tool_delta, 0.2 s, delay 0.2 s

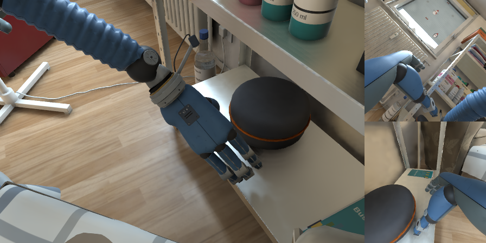R 85 609 480, 46 85 26, 41 5 -91, 146, tips 27 -11 198, 37 160 200, 7 161 200, -22 161 194. L -457 297 749, 92 -12 -37, -29 42 -86, 154, tips 26 17 196, 37 -167 199, 7 -168 200, -22 -169 194. Camera 676, -7 73 68, 100 9 0

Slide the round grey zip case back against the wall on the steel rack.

R532437517497515523501t500500500i500500501m500500500r500500500 L500500500500500500500
